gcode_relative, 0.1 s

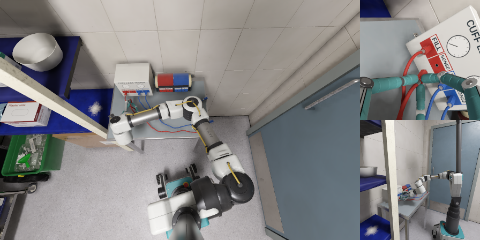R 667 160 69, 86 -11 -50, 13 -89 43, 7, tips 0 -10 199, 8 4 199, -8 6 199. Base. Camera 149 -18 944, 34 -10 -93, -28 -96 0

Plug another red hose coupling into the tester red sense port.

G91 G1 X3.3 Y-1.0 Z-0.6 A0.0 B-0.1 C-1.4 S0.0
